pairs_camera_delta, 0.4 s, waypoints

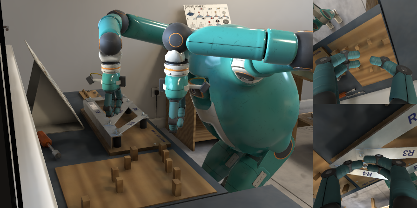R -144 38 1292, -1 95 30, 17 -30 94, 4, tips 0 -13 130, 12 6 129, -12 12 131. L 47 66 1014, -1 95 31, -15 30 -94, 19, tips 0 19 129, 12 -18 131, -12 -17 130. Base. Camera 504, 1 -95 -30

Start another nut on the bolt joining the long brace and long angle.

R: position x=-3 y=+2 z=-1 rotation rx=-0.2 ry=+0.0 rz=+0.1 grip=-4 thumb thumb_x=+0 thumb_y=+2 thumb_z=-2 index index_x=+0 index_y=+1 index_z=+0 middle middle_x=+0 middle_y=-5 middle_z=-3 | L: position x=+0 y=+0 z=+0 grip=-1 thumb thumb_x=+0 thumb_y=+0 thumb_z=+0 index index_x=+0 index_y=+0 index_z=+0 middle middle_x=+0 middle_y=-1 middle_z=+0 | base forward=+0 left=+0 turn_left=+0.0
